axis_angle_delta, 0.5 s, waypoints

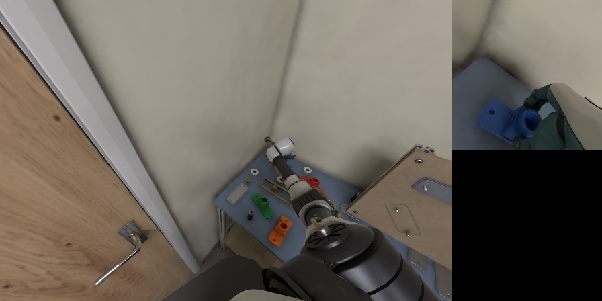R 444 -656 890, 2 -2 -100, 30 -95 3, 38, tips 15 20 124, 24 73 125, 7 73 125, -9 41 57, -21 41 52. Base. Head -30 42. Camera 66 -48 1544, 64 -37 -67, -50 -87 0

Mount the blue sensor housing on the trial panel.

position: -1.6 3.3 6.9; rotation: -0.71 -0.60 0.38 20.1; gripper: 2.3; thumb: 0.4 3.3 -1.1; index: -0.2 -1.8 -0.5; middle: -0.1 -1.7 -0.6; ring: -0.1 0.3 -0.1; little: 0.0 0.1 -0.2
base: 0.0 0.0 0.0
